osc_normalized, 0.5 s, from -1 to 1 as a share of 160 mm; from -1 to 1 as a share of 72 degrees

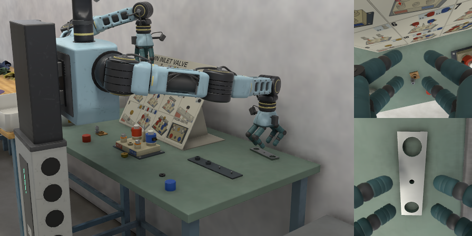R 615 -215 801, -1 0 -100, 100 -2 -1, 39, tips 19 -27 112, 19 28 112, -19 28 112, -19 -27 112. L 402 284 1033, 0 0 -100, -17 -99 0, 24, tips 19 20 131, 19 -20 131, -19 -19 131, -19 19 131. Base. Camera -461 -1439 1354, 49 83 -27, 86 -51 -1

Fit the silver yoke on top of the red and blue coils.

[-0.008, 0.005, -0.030, 0.005, -0.002, -0.010, 0.30, 0.000, 0.000, 0.000, 0.000, 0.000, 0.000, 0.000, 0.000, 0.000, 0.000, 0.000, 0.000, 0.000, 0.000, 0.000, 0.000, 0.000, 0.000, 0.57, 0.000, 0.000, 0.000, 0.000, 0.000, 0.000, 0.000, 0.000, 0.000, 0.000, 0.000, 0.000, 0.000, 0.000, 0.000]
